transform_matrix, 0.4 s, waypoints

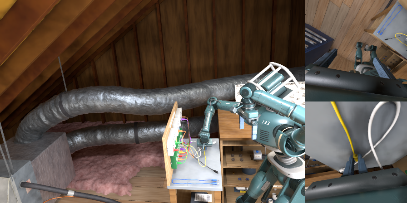R 353 -381 16, -14 -55 -82, 97 -25 1, 12. L 331 250 448, 0 0 -100, 0 -100 0, 110. Base. Camera 886 1316 1038, -10 -94 -32, -98 14 -11
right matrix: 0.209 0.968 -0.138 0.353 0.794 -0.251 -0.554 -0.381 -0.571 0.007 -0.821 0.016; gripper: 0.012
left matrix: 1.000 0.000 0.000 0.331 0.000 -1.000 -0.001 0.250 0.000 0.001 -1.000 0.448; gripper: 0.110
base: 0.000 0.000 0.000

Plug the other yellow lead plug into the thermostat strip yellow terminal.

right matrix: 0.088 0.995 -0.048 0.350 0.845 -0.100 -0.525 -0.349 -0.528 0.005 -0.849 0.094; gripper: 0.000
